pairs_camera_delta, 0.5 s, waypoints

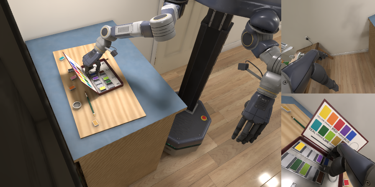R -255 -107 1161, -8 64 76, -84 37 -39, 14, tips 15 26 124, 15 65 125, 7 45 63, -10 43 56, -22 41 51. L 351 111 767, -8 64 77, 51 -63 58, 96, tips 15 12 123, 21 -106 124, 4 -106 125, -13 -107 122, -28 -104 102. Base. Camera 877, 8 -64 -76

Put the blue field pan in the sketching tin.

R: position x=+0 y=+4 z=+4 grip=-13 thumb thumb_x=+2 thumb_y=+16 thumb_z=-4 index index_x=+3 index_y=-15 index_z=-5 middle middle_x=+0 middle_y=+0 middle_z=+0 ring ring_x=+0 ring_y=+0 ring_z=+0 little little_x=+0 little_y=+0 little_z=+0 | L: position x=+0 y=+0 z=+0
